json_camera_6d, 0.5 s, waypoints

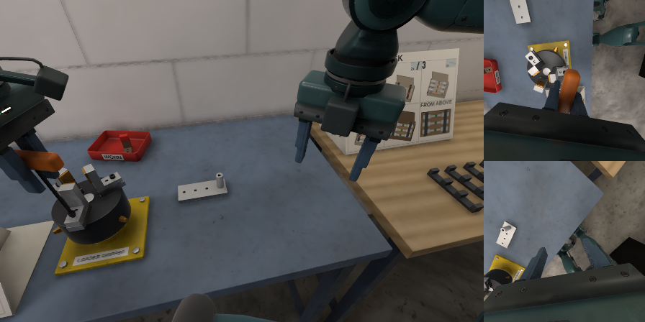R 127 1 347, 1 75 67, 87 32 -37, 70. L -282 23 328, 1 75 66, -12 66 -74, 18. Base. Head -10 41. Camera 456, 0 -75 -66
{"right": {"position": [0.127, 0.001, 0.347], "rotation": [0.488, -0.583, 0.650, 0.873, 0.321, -0.367], "gripper": 0.070}, "left": {"position": [-0.282, 0.023, 0.328], "rotation": [0.992, 0.076, -0.097, -0.123, 0.657, -0.743], "gripper": 0.018}, "base": [0.000, 0.000, 0.000], "head": [-0.168, 0.722]}

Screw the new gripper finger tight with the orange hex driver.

{"right": {"position": [0.126, 0.002, 0.348], "rotation": [0.487, -0.583, 0.650, 0.874, 0.320, -0.366], "gripper": 0.070}, "left": {"position": [-0.280, 0.022, 0.332], "rotation": [0.246, 0.637, -0.730, -0.969, 0.168, -0.180], "gripper": 0.000}, "base": [0.000, 0.000, 0.000], "head": [-0.167, 0.721]}
